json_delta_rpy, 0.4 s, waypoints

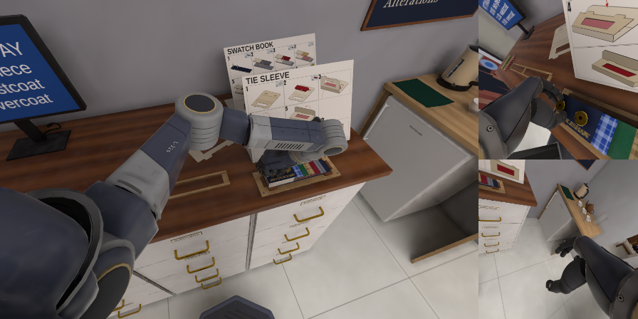R 252 -453 238, 0 0 -100, 99 -17 0, 63, tips 15 8 124, 24 85 125, 6 86 125, -10 40 66, -21 39 60. L 517 68 59, 0 0 -100, 3 -100 0, 23, tips 15 -28 124, 24 -67 125, 6 -67 125, -10 -41 57, -22 -40 52. Base. Head 21 50. Camera 107 26 604, 60 23 -77, 36 -93 0

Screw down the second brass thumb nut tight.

{"right": {"position": {"x": -0.2, "y": 0.2, "z": 0.3}, "thumb": {"thumb_x": -0.1, "thumb_y": -0.5, "thumb_z": 0.0}, "index": {"index_x": 0.0, "index_y": 0.5, "index_z": 0.0}, "middle": {"middle_x": 0.4, "middle_y": 0.0, "middle_z": 0.0}, "ring": {"ring_x": -0.1, "ring_y": -0.1, "ring_z": 0.0}, "little": {"little_x": 0.3, "little_y": 0.0, "little_z": 0.1}}, "left": {"position": {"x": 0.8, "y": 0.8, "z": 0.4}, "rotation": {"roll": 0.1, "pitch": 0.0, "yaw": 5.6}, "grip": 0.03, "thumb": {"thumb_x": 1.4, "thumb_y": -20.3, "thumb_z": -6.1}, "index": {"index_x": -1.8, "index_y": 9.9, "index_z": -2.3}, "middle": {"middle_x": 0.4, "middle_y": 9.7, "middle_z": -3.2}, "ring": {"ring_x": 0.0, "ring_y": 0.5, "ring_z": 5.7}, "little": {"little_x": 1.2, "little_y": 0.6, "little_z": 4.5}}, "head": {"pan": 0.1, "tilt": -0.1}}
